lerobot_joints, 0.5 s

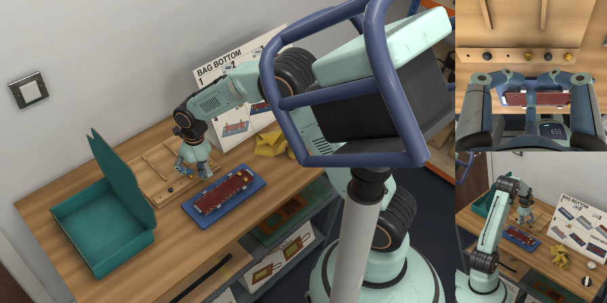R joints -12 33 96 -2 44 136, 497 110 67, -1 -1 -100, -53 -85 1, 23, tips 0 -20 132, 16 10 133, -17 10 132. Torso joints 282. Base. Camera -162 612 1095, 48 -46 -75, -69 -73 0
{"j1.pos": -12.2, "j2.pos": 33.4, "j3.pos": 96.4, "j4.pos": -2.5, "j5.pos": 43.7, "j6.pos": 135.7, "grip.pos": 16, "thumb_x.pos": 0.0, "thumb_y.pos": -19.6, "thumb_z.pos": 132.4, "index_x.pos": 16.4, "index_y.pos": 9.9, "index_z.pos": 132.5, "middle_x.pos": -16.6, "middle_y.pos": 9.5, "middle_z.pos": 132.1, "t1.pos": 281.5, "forward.pos": 0.0, "left.pos": 0.0, "turn_left.pos": 0.0}

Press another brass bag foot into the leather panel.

{"j1.pos": -12.5, "j2.pos": 36.3, "j3.pos": 95.0, "j4.pos": -2.3, "j5.pos": 42.0, "j6.pos": 136.4, "grip.pos": 16, "thumb_x.pos": 0.0, "thumb_y.pos": -19.8, "thumb_z.pos": 132.3, "index_x.pos": 17.1, "index_y.pos": 9.8, "index_z.pos": 132.7, "middle_x.pos": -16.8, "middle_y.pos": 9.5, "middle_z.pos": 132.1, "t1.pos": 281.5, "forward.pos": -0.1, "left.pos": 0.0, "turn_left.pos": 0.0}
